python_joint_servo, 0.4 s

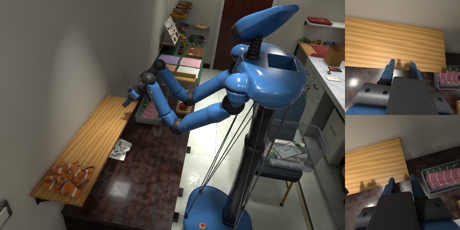R joints -22 47 99 -13 -110 13, 679 -31 405, 60 1 -80, 0 -100 -1, 42. L joints -6 44 106 -4 -113 3, 680 170 404, 60 0 -80, 0 -100 -1, 42. Torso joints 789. Base. Camera 149 1381 1247, 16 -80 -57, -97 -25 7
right.servo_j([-0.378, 0.821, 1.721, -0.232, -1.927, 0.231])
right.gripper.move(0.042)
left.servo_j([-0.098, 0.763, 1.856, -0.068, -1.977, 0.046])
left.gripper.move(0.042)
torso.move(0.789)
base.move(0.000, 0.000, 0.000)

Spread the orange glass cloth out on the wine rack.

right.servo_j([-0.379, 0.822, 1.720, -0.233, -1.927, 0.232])
left.servo_j([-0.096, 0.763, 1.857, -0.066, -1.978, 0.045])
base.move(-0.007, 0.103, 0.017)
